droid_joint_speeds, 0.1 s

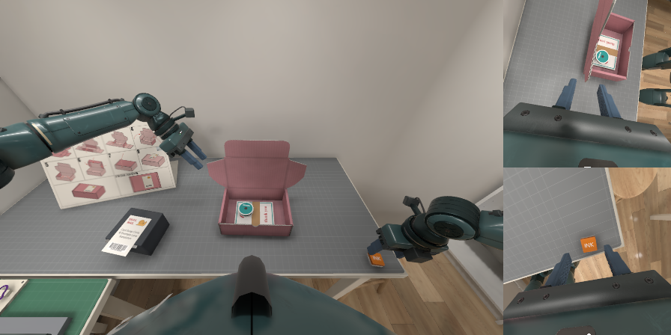R joints 70 92 -97 130 68 -66 50, 301 -369 924, 9 -1 -100, -12 -99 0, 62. L joints 90 44 -93 76 122 -72 -64, 540 170 1052, -5 -55 -83, -100 3 4, 40. Torso joints 473. Base. Head 0 42. Camera 113 0 1407, 74 0 -67, 0 -100 0

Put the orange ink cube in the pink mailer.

[0.00, 0.04, 0.00, -0.01, 0.04, 0.03, -0.10, 0.44, 0.01, 0.01, 0.00, 0.03, -0.01, 0.01, 0.02, 0.64, 0.000, 0.000, 0.000, 0.00, 0.00, 0.00]
